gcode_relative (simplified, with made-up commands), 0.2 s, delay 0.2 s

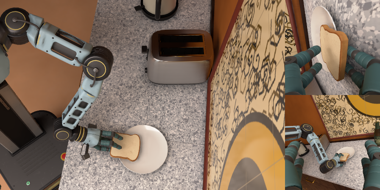R 372 -65 381, 29 95 -7, 89 -30 -35, 112, tips 19 -66 131, 19 66 131, -19 66 131, -19 -66 131. L 446 305 37, 60 60 -53, -38 -37 -85, 41, tips 19 29 131, 19 -28 131, -19 -28 131, -19 28 131. Camera 834 123 1408, -32 26 -91, 62 78 1

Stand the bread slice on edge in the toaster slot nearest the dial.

T2 G91 G1 X0.1 Y0.7 Z0.3 A0.0 B0.0 C0.0 S40.7
